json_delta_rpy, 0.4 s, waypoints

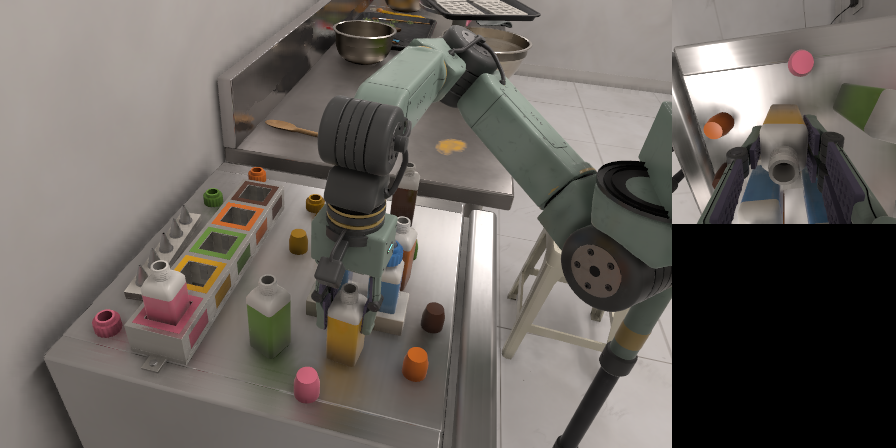R 550 137 75, 0 0 -100, 99 -12 0, 40. Base. Camera 466 581 538, 19 -79 -58, -96 -26 5

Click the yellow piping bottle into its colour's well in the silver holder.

{"arm": {"position": {"x": -0.1, "y": 0.0, "z": -0.8}, "rotation": {"roll": 0.1, "pitch": 0.0, "yaw": 0.4}, "grip": 0.25}, "base": {"forward": 0.0, "left": 0.9, "turn_left": 0.0}}
